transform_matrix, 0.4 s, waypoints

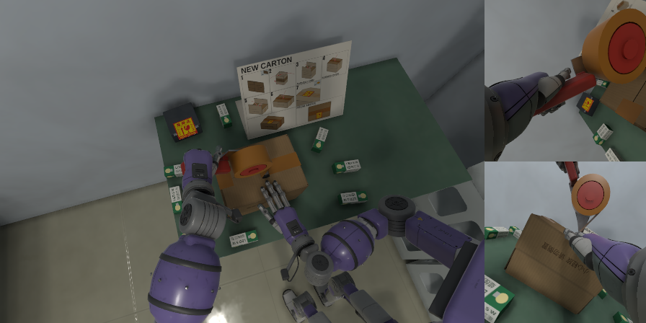R 440 129 134, 48 5 -87, 87 -3 48, 29, tips 56 104 74, 27 143 97, 5 153 102, -17 145 97. L 612 293 330, 41 20 -89, -84 46 -29, 0, tips 62 -98 78, 21 -36 74, 5 -38 70, -12 -40 65. Base. Camera 351 280 987, 32 -15 -94, -41 -91 0
right matrix: 0.004 0.875 0.484 0.440 0.998 -0.035 0.055 0.129 0.065 0.483 -0.873 0.134; gripper: 0.029; thumb: 0.056 0.104 0.074; index: 0.027 0.143 0.097; middle: 0.005 0.153 0.102; ring: -0.017 0.145 0.097
left matrix: -0.355 -0.839 0.413 0.612 -0.864 0.463 0.197 0.293 -0.356 -0.287 -0.889 0.330; gripper: 0.000; thumb: 0.062 -0.098 0.078; index: 0.021 -0.036 0.074; middle: 0.005 -0.038 0.070; ring: -0.012 -0.040 0.065
base: 0.000 0.000 0.000

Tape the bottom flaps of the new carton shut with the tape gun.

right matrix: 0.011 0.898 0.440 0.439 0.997 -0.041 0.059 0.129 0.072 0.438 -0.896 0.124; gripper: 0.025; index: 0.026 0.141 0.100; middle: 0.008 0.148 0.108; ring: -0.019 0.130 0.111
left matrix: -0.357 -0.841 0.405 0.621 -0.890 0.438 0.126 0.357 -0.284 -0.316 -0.905 0.308; thumb: 0.064 -0.095 0.080; index: 0.022 -0.038 0.068; middle: 0.005 -0.041 0.062; ring: -0.012 -0.044 0.061
base: 0.000 0.000 -0.001
